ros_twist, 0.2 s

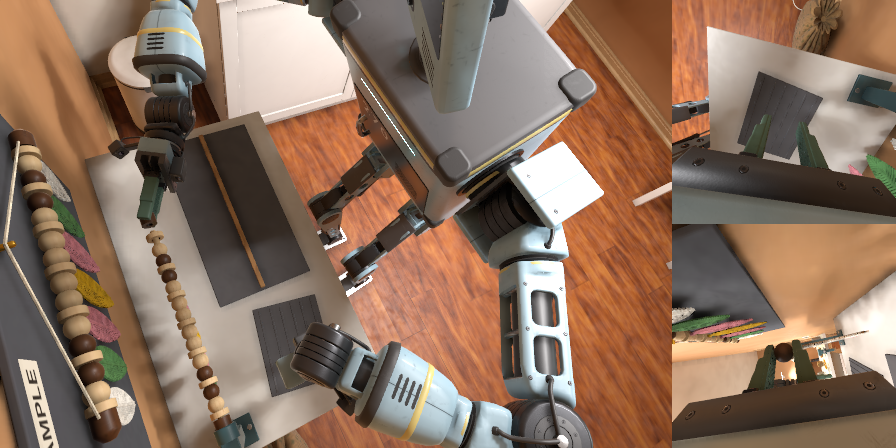R 572 -65 217, 56 83 1, 0 2 -100, 24. L 444 281 107, -1 1 -100, 99 -10 -1, 36. Base. Camera 549 265 919, -34 -22 -92, -84 51 19

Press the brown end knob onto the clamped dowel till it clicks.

right_twist: {linear: {x: 0.000, y: 0.019, z: -0.005}, angular: {x: 0.00, y: 0.00, z: 0.00}}
right_gripper: {position: 0.000}
left_twist: {linear: {x: 0.000, y: 0.000, z: 0.000}, angular: {x: 0.00, y: 0.00, z: 0.00}}
left_gripper: {position: 0.036}
cmd_vel: {linear: {x: 0.000, y: 0.000}, angular: {z: 0.00}}
